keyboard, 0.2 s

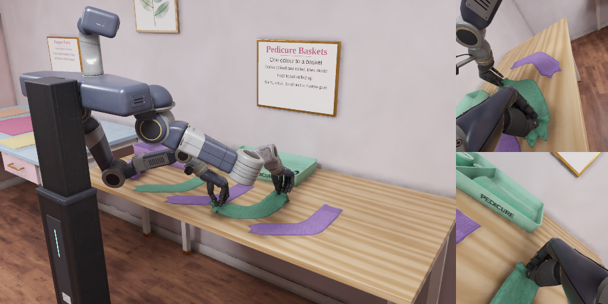R 196 701 1555, 1 100 7, 64 -6 77, 0, tips 13 39 125, 18 53 126, 4 52 126, -12 47 121, -28 49 110. L -49 702 1447, 6 100 -4, -99 6 8, 0, tips 13 -37 125, 17 -51 126, 3 -50 125, -13 -47 122, -28 -49 109. Base. Camera 751, -1 32 95, 100 2 0

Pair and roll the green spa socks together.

R> a1 r30 L> r29
